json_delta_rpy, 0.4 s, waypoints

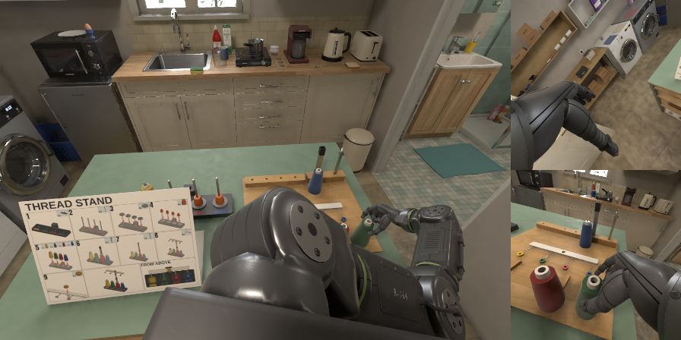R -203 -580 99, 49 7 -87, 16 -99 0, 34, tips 13 7 105, 13 71 105, 5 37 63, -8 33 55, -18 33 50. L 445 158 582, 0 0 -100, -100 0 0, 81, tips 13 10 103, 18 -89 104, 3 -90 105, -11 -90 102, -24 -88 86. Base. Head -80 42. Camera 64 -83 729, 13 -73 -67, -98 -17 0

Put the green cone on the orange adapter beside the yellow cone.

{"right": {"position": {"x": -0.1, "y": 0.0, "z": 0.0}, "grip": 0.27, "thumb": {"thumb_x": 0.1, "thumb_y": 6.7, "thumb_z": 0.0}, "index": {"index_x": 0.0, "index_y": -6.9, "index_z": 0.0}, "middle": {"middle_x": -0.8, "middle_y": 0.0, "middle_z": -0.4}, "ring": {"ring_x": 0.0, "ring_y": -0.1, "ring_z": 0.0}, "little": {"little_x": 0.6, "little_y": 0.4, "little_z": -0.9}}, "base": {"forward": 0.1, "left": 0.1, "turn_left": 0.0}}
